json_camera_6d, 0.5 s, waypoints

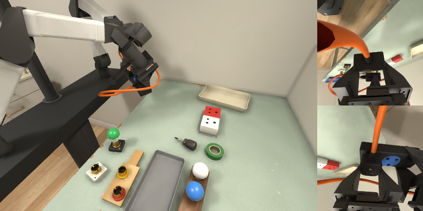R -69 -112 673, 42 36 83, -49 -68 54, 48. L -121 -149 762, 37 92 14, 88 -39 26, 61. Camera 466, -3 -81 -59
{"right": {"position": [-0.069, -0.112, 0.673], "rotation": [-0.759, 0.641, 0.112, -0.494, -0.679, 0.543], "gripper": 0.048}, "left": {"position": [-0.121, -0.149, 0.762], "rotation": [-0.297, -0.028, 0.954, 0.881, -0.394, 0.263], "gripper": 0.061}}

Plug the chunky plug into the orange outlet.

{"right": {"position": [-0.063, -0.117, 0.671], "rotation": [-0.800, 0.600, -0.010, -0.504, -0.664, 0.552], "gripper": 0.035}, "left": {"position": [-0.119, -0.150, 0.758], "rotation": [-0.307, 0.002, 0.952, 0.871, -0.403, 0.282], "gripper": 0.051}}
